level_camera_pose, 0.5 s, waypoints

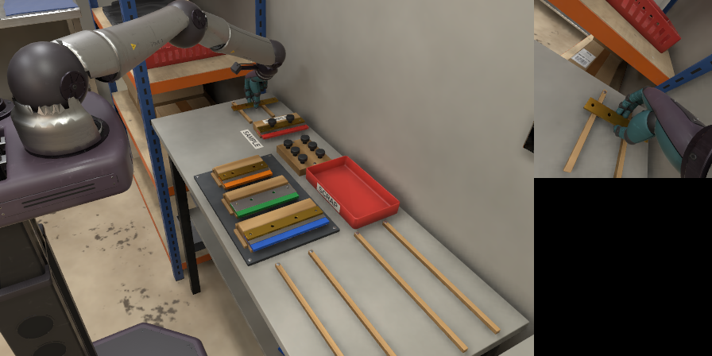R -43 680 1298, -1 100 2, -38 -2 93, 19, tips 14 29 125, 24 63 125, 7 64 125, -9 41 58, -21 41 53. Base. Camera 1552, 0 61 79, 100 0 0
R489670574499600502462498593019t500500500i500500500m500500500r500500500l500500500 B500500500

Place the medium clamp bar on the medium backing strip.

R490659565499600502462498593005t503516496i499492497m499494498r499503497l500501498
